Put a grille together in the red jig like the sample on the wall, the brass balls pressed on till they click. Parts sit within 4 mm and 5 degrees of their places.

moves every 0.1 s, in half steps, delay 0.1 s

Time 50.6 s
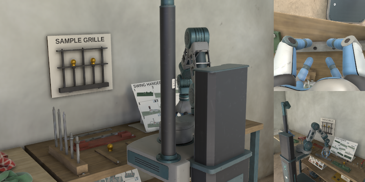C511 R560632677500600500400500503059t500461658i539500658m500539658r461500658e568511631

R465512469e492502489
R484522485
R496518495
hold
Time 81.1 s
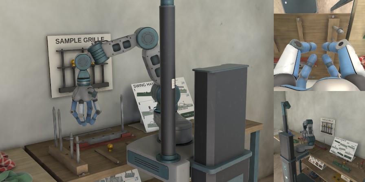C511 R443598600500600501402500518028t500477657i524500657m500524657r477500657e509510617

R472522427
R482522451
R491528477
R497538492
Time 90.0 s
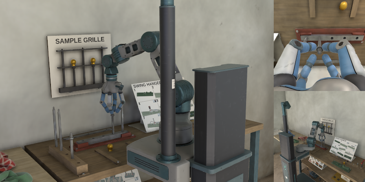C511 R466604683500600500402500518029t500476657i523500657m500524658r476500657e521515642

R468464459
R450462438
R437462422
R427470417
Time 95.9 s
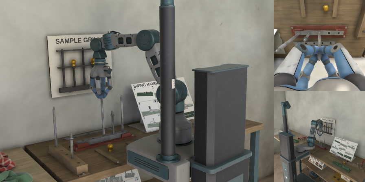C511 R453584675500600500402500518005t500489657i511500657m500513657r487500658e515513638

hold
R498500501t500524484i468501476m500462470r536501473
R498500504
R496500505
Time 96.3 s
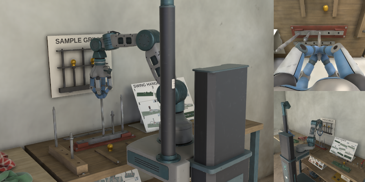C511 R453584675500600500402500518005t500489656i511500657m500513657r487500658e515513638

R496502505
R497504502
R500506500
R500508500
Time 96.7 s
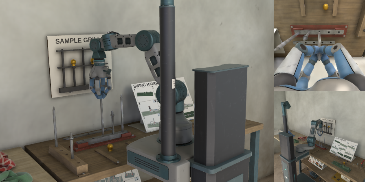C511 R452584676500600500402500518005t500489656i511500657m500513657r487500658e514513639

R500508500i469501477m500461470r536501473
R500510500
R502510499
R503514498
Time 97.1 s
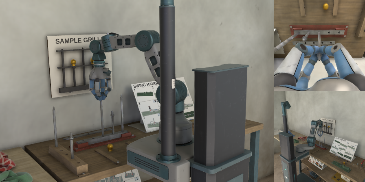C511 R452586676500600500402500518005t500489656i511500657m500513657r487500658e514513639

R504518495
R505522494
R505520494
R504514495
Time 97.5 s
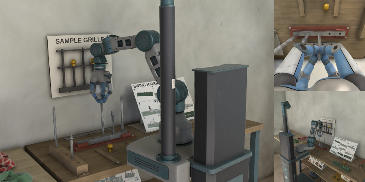C511 R453590675500600500402500518005t500489656i511500657m500513657r487500658e514513639

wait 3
Rt500513493i483501490m500478487r519501489
Rt500499500i501500500m500501500r499500500
Rt500498500i502500500m500502500r498500500
Rt500496500i504500500m500504500r496500500
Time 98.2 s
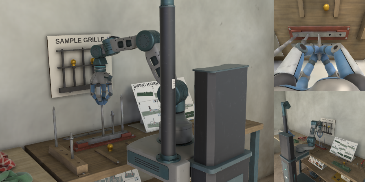C511 R454592675500600500402500518007t500488657i512500657m500513658r486500658e515513638

Rt500490499i510500499m500509499r491500499
Rt500489500i511500500m500510499r490500499
Rt500493501i508500500m500507500r494500500
Rm500503500
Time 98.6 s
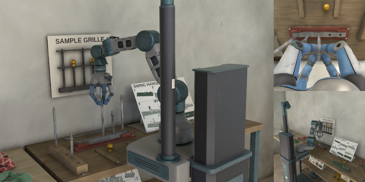C511 R454592675500600500402500518024t500479656i520500657m500521657r478500657e515513639

R500488500
R500466500
R500450500
R499442498
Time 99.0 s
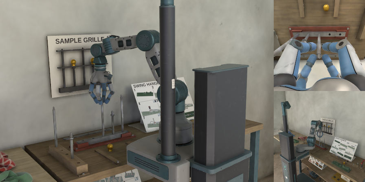C511 R454589675500600500402500518029t500476658i524500657m500524657r476500658e515513638

R496446488
R491456470
R482474444
R474494420
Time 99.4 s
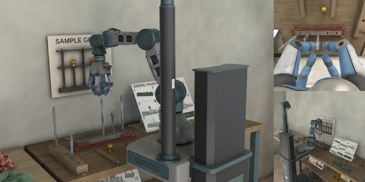C511 R453578672500600500402500518029t500476658i524500657m500524657r476500658e516511636

R468512405
R466526401
R466532401
R467534403
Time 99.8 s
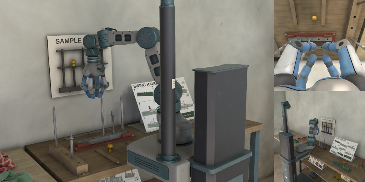C511 R446580653500600500402500518029t500476658i524500657m500524657r476500658e515510630

R468536405e480506482
R468538405
R471538405
R467538403
